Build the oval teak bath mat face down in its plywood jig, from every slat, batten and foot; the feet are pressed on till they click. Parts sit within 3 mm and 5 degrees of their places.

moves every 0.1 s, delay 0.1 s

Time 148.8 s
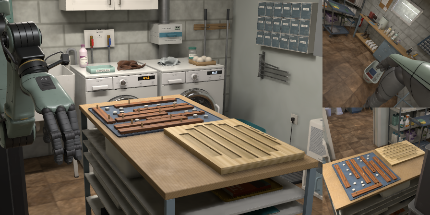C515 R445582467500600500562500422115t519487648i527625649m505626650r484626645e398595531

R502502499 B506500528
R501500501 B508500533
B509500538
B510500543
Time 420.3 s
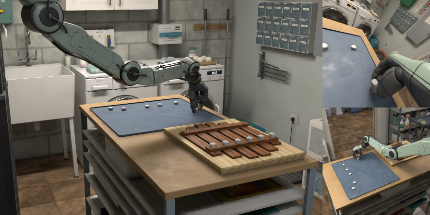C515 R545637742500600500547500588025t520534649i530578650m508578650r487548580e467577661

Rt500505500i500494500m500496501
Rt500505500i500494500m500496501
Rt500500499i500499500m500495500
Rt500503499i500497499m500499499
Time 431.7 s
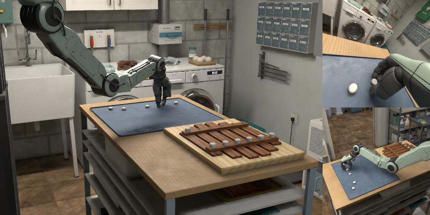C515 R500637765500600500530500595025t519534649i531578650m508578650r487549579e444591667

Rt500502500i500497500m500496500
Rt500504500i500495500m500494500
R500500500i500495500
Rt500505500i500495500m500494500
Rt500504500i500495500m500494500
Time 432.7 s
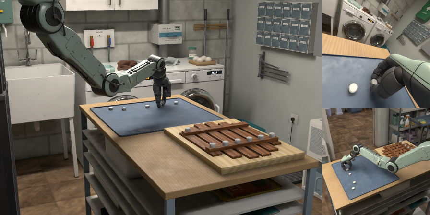C515 R500637765500600500530500595015t519538648i531572650m508571650r487549579e444591667

R500496500r500500497
R500487499r500500497
R501476496i499496499r500500497
R504465488r500501497
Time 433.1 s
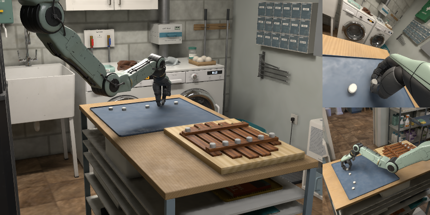C515 R500635765500600500530500595014t520538648i531572650m508571650r487549574e444591667

R508463476t501508498i499495498m500496498r500501497
R512472463t501509498m500495498r500501497
R515484453r500501497
R517492449
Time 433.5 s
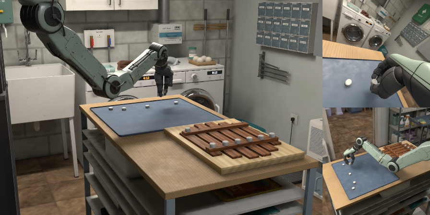C515 R504620755501600501530499595014t519538648i531572650m508571649r487550570e446593663

R517498449r500501498
R517501449
R517501448
R517500448
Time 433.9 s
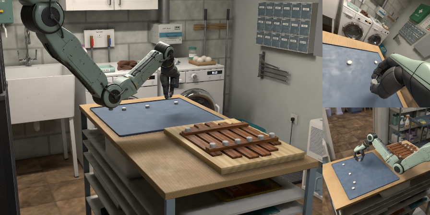C515 R511618733501600501530499595014t520538648i531572650m508570649r487551568e448599651

R517501448
R517501448
R517501448
R517501448
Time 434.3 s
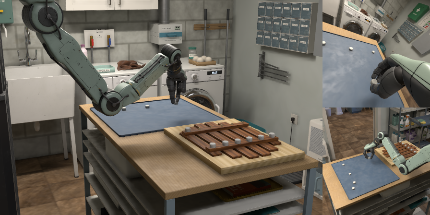C515 R518618710500600501531499595014t520538648i531572650m508570649r487551568e449603640

R517500448
R517500448
R516500448
R516501449
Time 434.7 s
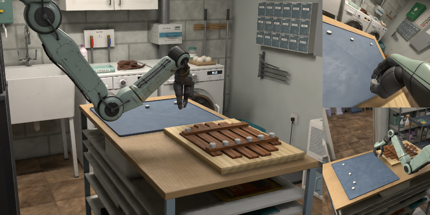C515 R525618686500600501530499595014t520538648i531572650m508570649r487551568e451605629

R517501449
R517500449
R517500449
R516501449
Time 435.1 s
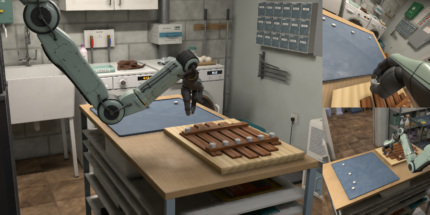C515 R532619663500600501530499595014t520538648i531572650m508570649r487551568e455604619

R515502453
R513503460
R510506471
R505507486
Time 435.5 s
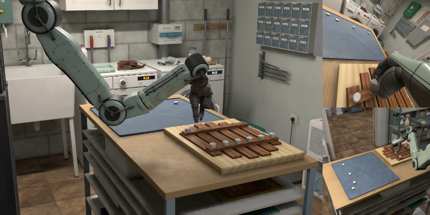C515 R539620642500600501530499595014t520538648i531572650m508570649r487551568e459602610

R501507497
hold
hold
hold
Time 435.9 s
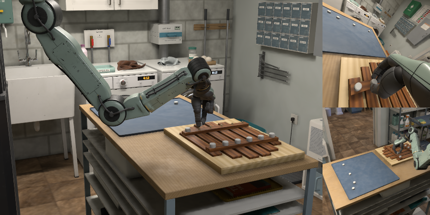C515 R540622639500600500530500595014t520538648i531572650m508570649r487551568e459602609

R500502501
R500505501
R500506501
R500506500
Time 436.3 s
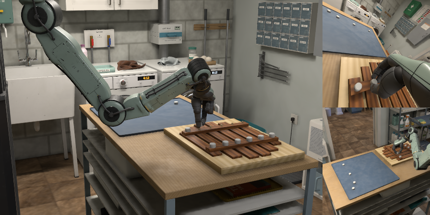C515 R540623639500600500530500595014t520538648i531572650m508570649r487551568e458603609

R500506500t500509498m499496499r500501500
R500505500
R500503500
hold
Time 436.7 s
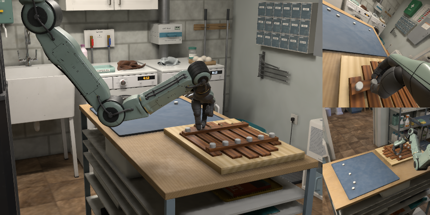C515 R540626639500600500530500595014t519539648i531572650m508570650r487552567e457603609

hold
Rt500507498i500496499m500497499
Rt500502500i500499500m500499500
Rt500499500i500501500m500501500
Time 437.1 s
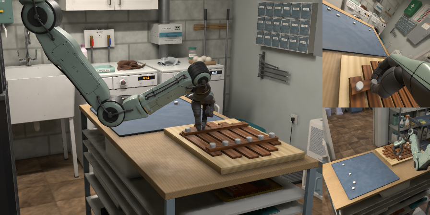C515 R540626639500600500530500595014t519539648i531572650m508571650r487552567e457603609

hold
Rt500499500i500501500m500501500
Ri500501500m500501500
Rt500497500i500503500m500503500
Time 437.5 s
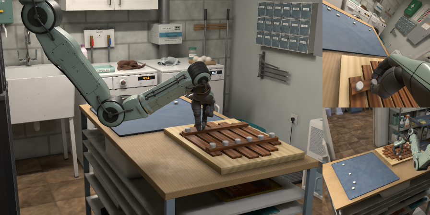C515 R540626639500600500530500595017t519537649i531573650m508572650r487552567e457603609

Rt500496500i500504500m500504500
Rt500497500m500504500r500499502
Rt501500500m500504500r500498506
R500499500i500501500r500497508
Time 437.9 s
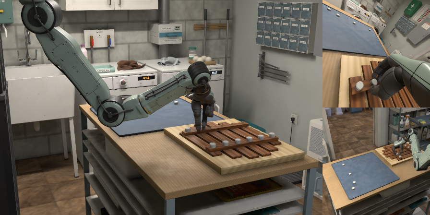C515 R540626639500600500530500595024t519533649i531577650m508576650r487551569e457603609

R499491500r500498508
R500483502r500499506
R505487512
R509497520r500500502
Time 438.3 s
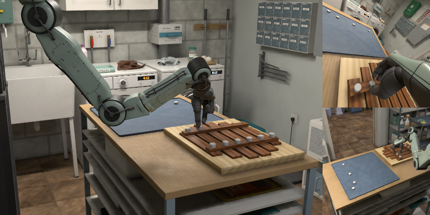C515 R540621640500600500530500595025t520534649i531578650m508578650r487549578e458602609

R506504515
R502508505
R500511500
R499515499
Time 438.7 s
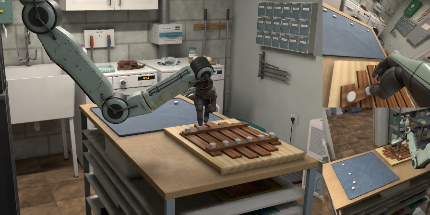C515 R543623645500600500530500595024t520535649i531578650m508578650r487549579e461601612

R499521500t499498500
R500525501t499497501
R500526501
Rt499496502
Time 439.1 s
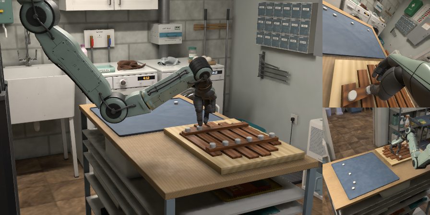C515 R542623644501600499531501595023t520536647i531578650m508578650r487549579e460601612

hold
Rt499495503
hold
R500519501t499494503
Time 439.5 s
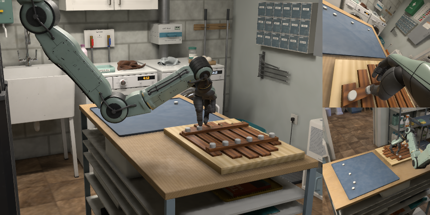C515 R542623644501600498531502595023t520537648i531578650m508578650r487549579e461601612

R500510501
R497499506t499493502
R492489515
R485485527
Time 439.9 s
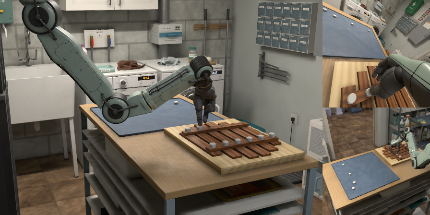C515 R542622647499600499530502595028t518531650i531578650m508578650r487549579e461601613

R478489538t501502499
R475497544t501504499
R476500546
R477501546
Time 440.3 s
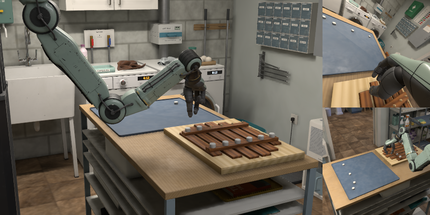C515 R532618664500600500530500595026t519533649i531578650m508578650r487549579e456604619

R477500545
R475500545
R475500546
R476500546
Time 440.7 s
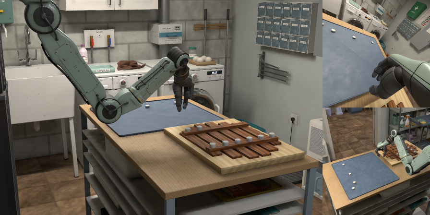C515 R522618685500600500531500595026t519534649i531578650m508578650r487549579e450606628

R477500545
R476500545
R476500545
R476500545
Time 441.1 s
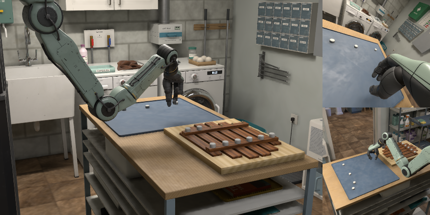C515 R511618705500600499530501595026t519534649i531578650m508578650r487549579e445606636

R476500545
R476500545
R476500545
R476500545
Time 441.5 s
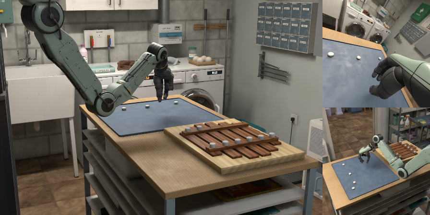C515 R501618726500600499530501595026t519534649i531578650m508578650r487549579e442605645

R476500545
R476503545
R476506545
R480513539
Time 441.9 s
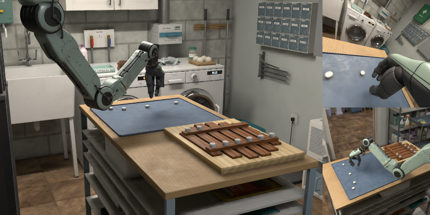C515 R490619746500600499530501595026t519534649i531578650m508578650r487549579e438602656

R485522529
R491523517
R497519505
R500512499
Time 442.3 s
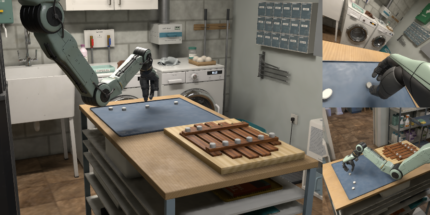C515 R484628758500600499530501595025t519534649i531578650m508578650r487549579e435600661

hold
hold
hold
R500501500
R501506500
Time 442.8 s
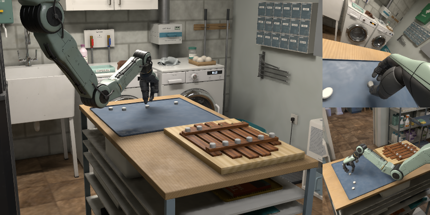C515 R484630758500600500530500595025t519534649i531578650m508578650r487549579e434601660

R500510500
R500512500
R500512500
R500510500
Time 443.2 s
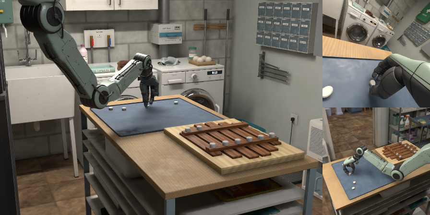C515 R484634758500600500530500595025t519534649i531578650m508578650r487549579e434601659

R500509500
hold
hold
R500502500t500500499
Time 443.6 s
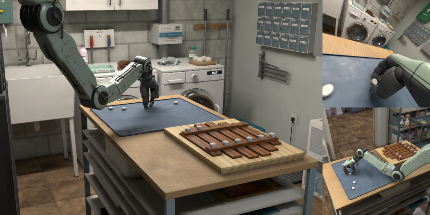C515 R484637758500600500530500595025t519534649i531578650m508578650r487549579e433602659

hold
Rt500503500i500498500m500497500
R500501500t500504500i500495500m500494500
hold
Rt500506500i500495500m500494500
Ri500495500m500494500
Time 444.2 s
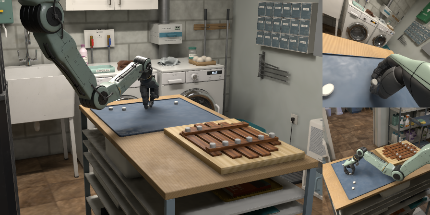C515 R484637758500600500530500595018t519536649i531573650m508573650r487549579e433602659

Rt500502500i500495500m500494500
Rt501503499i499499500m500498499
Rt501508498i499498499m500498498r500500499
Rt501513496i499497498m500497497r500500496
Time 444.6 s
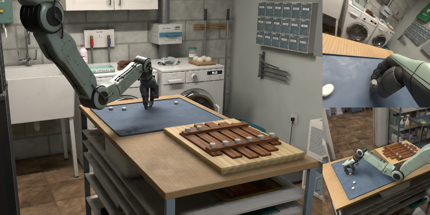C515 R484637758500600500530500595015t519536649i531571650m508570651r487549579e433602659

R500501500i499496498m500495497
R500499500t501512497i499495498m500494498r500500496
R500490500r500500497
R501479499r500500497
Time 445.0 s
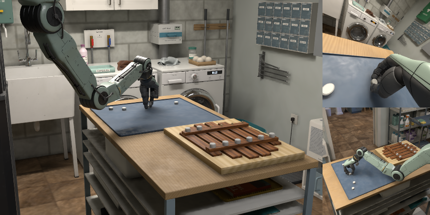C515 R484637758500600500530500595013t519539649i531572650m508571650r487549575e433602659

R506468491i499494498r500501497
R511463482
R518469471r500501497
R524479461
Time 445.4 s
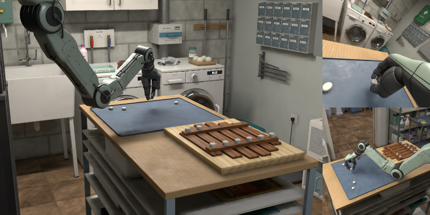C515 R488623752501600501530499595013t519539649i531571650m508570650r487550571e436601659

R527490455r500501497
R528497453
R528499453
R528500454r500501499
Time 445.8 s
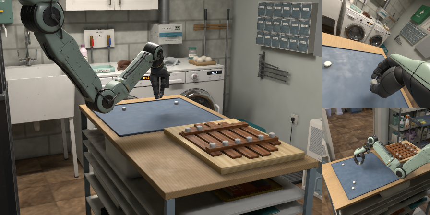C515 R499618732500600501530499595013t519539649i531571650m508570650r487551568e440603651

R528501454
R528500454
R528500455
R528500455
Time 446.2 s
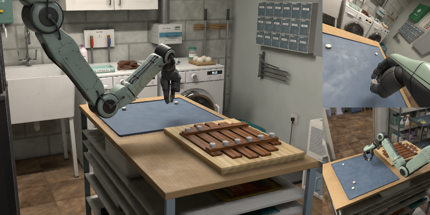C515 R512618712500600501530499595013t519539649i531571650m508570650r487552567e445605641

R527500454
R528500454
R528500454
R528500455
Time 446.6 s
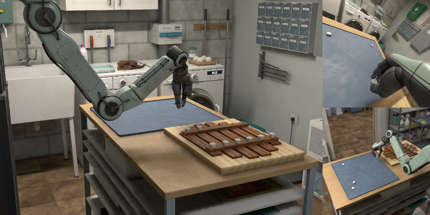C515 R524618691500600501530499595013t519539649i531571650m508570650r487552567e450605632

R528500455
R527500455
R527500454
R528500454
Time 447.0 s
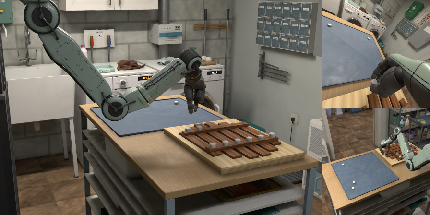C515 R536619670500600501530500595013t519539649i531571650m508570650r487552567e457602624

R527500455
R527501456
R523503462
R518505470
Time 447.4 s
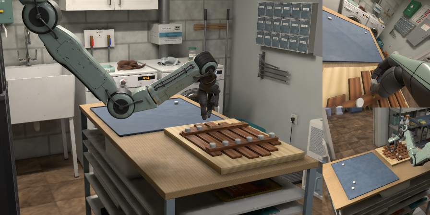C515 R548619650500600501530500595013t519539649i531571650m508570650r487552567e465597615

R510507484
R503507496
R499505501
hold
